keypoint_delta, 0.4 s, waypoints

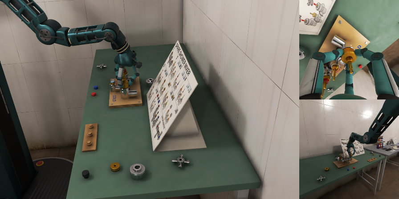R -145 600 1199, -15 99 -2, -97 -16 -21, 35, tips 0 -27 152, 21 12 152, -22 13 152. Base. Camera 1544, -2 50 87, 100 5 0

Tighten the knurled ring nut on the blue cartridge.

R499499502505501502498500493t500499500i501500500m499501500 B500500500
